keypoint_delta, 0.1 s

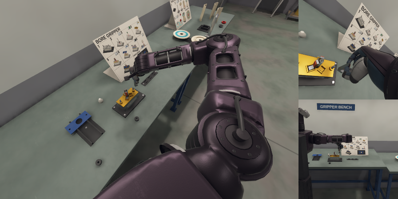R -81 466 441, -1 100 0, -48 -1 88, 3, tips 15 27 90, 16 47 91, 6 38 54, -9 35 48, -18 35 44. Base. Camera 617, 0 83 56, 100 0 0

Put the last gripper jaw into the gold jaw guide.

R478516469498500504505500497t501504498i501496498m500499501r500500500l500500500 B500500500
